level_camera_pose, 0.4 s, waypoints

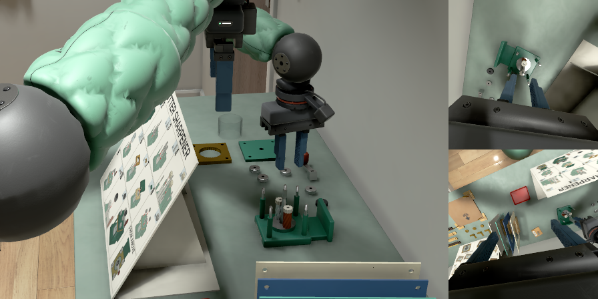R 3 402 959, 0 100 0, -7 0 100, 110. L 139 677 1247, 0 100 0, -93 0 -37, 29. Camera 845, 1 46 89, 100 -2 0
R501601490500600500493500600110 L535669562500600500407500463029

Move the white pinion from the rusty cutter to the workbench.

R501600490500600500493500600110 L536676559500600500409500460029
